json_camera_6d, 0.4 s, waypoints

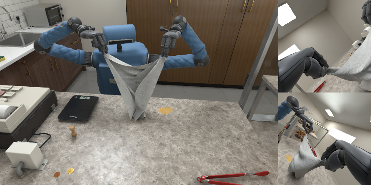R -179 -206 892, 40 90 18, 64 -13 -76, 0, tips 17 44 122, 24 57 124, 6 53 123, -14 43 57. L 125 -186 861, -20 98 6, 34 1 94, 0, tips 16 -46 121, 24 -55 124, 6 -52 123, -14 -43 57. Camera 1552, 0 -83 -56
{"right": {"position": [-0.179, -0.206, 0.892], "rotation": [0.656, -0.422, 0.626, 0.637, -0.135, -0.759], "gripper": 0.000, "thumb": [0.017, 0.044, 0.122], "index": [0.024, 0.057, 0.124], "middle": [0.006, 0.053, 0.123], "ring": [-0.014, 0.043, 0.057]}, "left": {"position": [0.125, -0.186, 0.861], "rotation": [-0.919, -0.206, 0.336, 0.342, 0.007, 0.940], "gripper": 0.000, "thumb": [0.016, -0.046, 0.121], "index": [0.024, -0.055, 0.124], "middle": [0.006, -0.052, 0.123], "ring": [-0.014, -0.043, 0.057]}}

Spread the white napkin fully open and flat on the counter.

{"right": {"position": [-0.188, -0.282, 0.903], "rotation": [0.656, -0.419, 0.628, 0.602, -0.211, -0.770], "gripper": 0.000, "thumb": [0.020, 0.066, 0.111], "index": [0.023, 0.043, 0.118], "middle": [0.006, 0.043, 0.117], "ring": [-0.013, 0.042, 0.057]}, "left": {"position": [0.143, -0.265, 0.875], "rotation": [-0.981, -0.102, 0.166, 0.159, 0.070, 0.985], "gripper": 0.000, "thumb": [0.020, -0.065, 0.111], "index": [0.023, -0.042, 0.119], "middle": [0.006, -0.044, 0.118], "ring": [-0.014, -0.043, 0.056]}}
